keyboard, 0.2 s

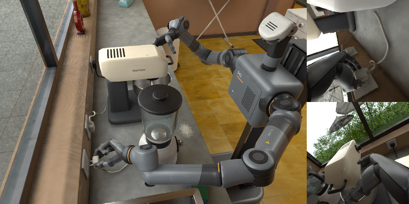R 51 541 982, -2 39 -92, -100 8 5, 96, tips 17 -13 122, 29 106 123, 6 107 125, -18 107 121. L -202 720 459, -87 43 -26, 26 -7 -96, 29, tips 9 -26 123, 26 -71 125, 6 -72 125, -14 -43 56. Camera 829, 1 67 74, 100 -1 0

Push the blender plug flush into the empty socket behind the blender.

L> f3 i1 q1 j2 x15
